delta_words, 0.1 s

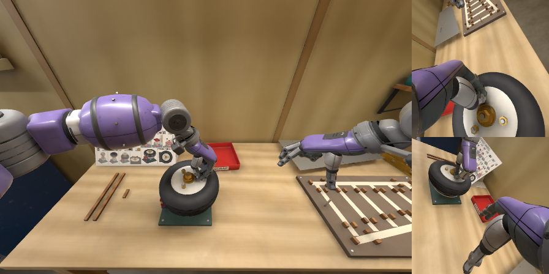R 266 288 251, 0 100 0, -71 0 71, 96, tips 15 -12 123, 23 106 124, 6 106 125, -10 40 66. L -22 361 303, -25 97 -7, -93 -26 -28, 0, tips 17 -46 122, 23 -54 124, 5 -44 118, -10 -42 60. Base. Head 0 34. Camera 1358, 0 56 83, 100 0 0

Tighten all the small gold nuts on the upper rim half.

R right 1 down 1 away 1 tipaway 0t500500500i500500500m501500500r500500500 L right 1 down 3 away 2 tipaway 0 open 18t498516503i501491501m501479508r500502506
